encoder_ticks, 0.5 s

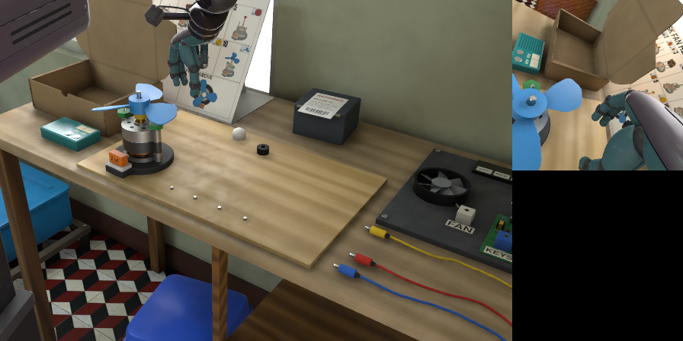R joints 34 70 15 94 -98 -20 30, 539 -79 153, 0 -2 -100, 76 65 -1, 52, tips 15 13 124, 24 80 125, 7 81 126, -10 40 66, -21 39 59. Torso joints 933. Base. Camera -455 -411 583, 84 16 -51, 20 -98 3
2430,2844,2214,3117,937,1815,2385,52,15,13,124,24,80,125,7,81,126,-10,40,66,-21,39,59,933,0,0,2048

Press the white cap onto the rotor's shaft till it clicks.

2445,2927,2221,3016,1303,1873,2220,53,15,13,124,24,80,125,7,81,126,-10,40,66,-21,39,59,933,0,0,2048
